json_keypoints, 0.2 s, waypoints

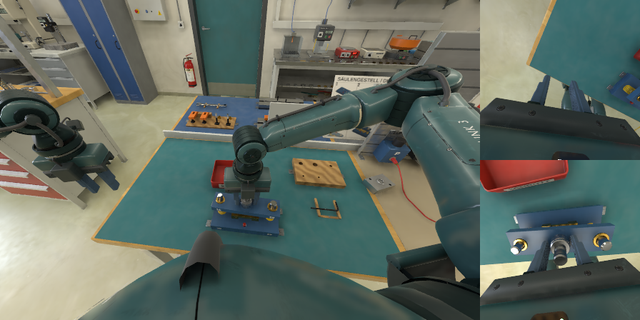R 350 -74 107, 0 0 -100, -16 -99 0, 42. L 410 289 181, 1 0 -100, 0 -100 0, 38. Base. Head -10 45. Camera 109 -14 521, 70 -12 -71, -17 -99 0
{"right": {"points": [350.8, -74.3, 227.4, 355.4, -43.8, 107.3, 345.3, -104.9, 107.4]}, "left": {"points": [409.6, 289.5, 301.5, 410.6, 260.2, 181.6, 410.3, 318.4, 181.4]}, "base": [0.0, 0.0, 0.000], "head": [-0.173, 0.786]}

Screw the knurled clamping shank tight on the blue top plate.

{"right": {"points": [351.0, -74.4, 227.3, 356.4, -40.0, 107.3, 344.6, -109.0, 107.4]}, "left": {"points": [409.3, 289.5, 301.6, 410.4, 260.0, 181.7, 410.1, 318.2, 181.5]}, "base": [0.0, -0.1, 0.000]}
